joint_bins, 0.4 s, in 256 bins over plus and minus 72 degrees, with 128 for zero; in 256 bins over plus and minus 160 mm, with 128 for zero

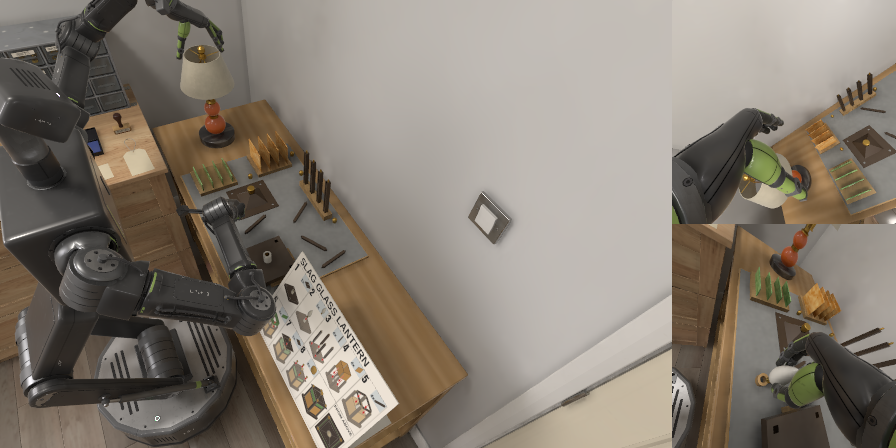R joints 57 25 -84 115 -138 62 -149, 363 57 94, 0 0 -100, 50 87 0, 25, tips 15 26 124, 24 65 125, 6 66 125, -10 40 58, -21 38 54. L joints 121 67 -77 99 89 -98 32, 447 356 498, 0 0 -100, -100 0 0, 96, tips 15 12 123, 21 -106 124, 4 -106 125, -13 -107 122, -28 -104 102. Torso joints 433. Base. Camera 192 -756 1130, 36 51 -78, 86 -50 8

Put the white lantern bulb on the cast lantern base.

137 148 138 133 154 126 110 23 128 128 128 128 128 128 128 128 128 128 128 128 128 128 128 128 128 128 128 128 128 128 255 128 128 128 128 128 128 128 128 128 128 128 128 128 128 128 129 128 128 128
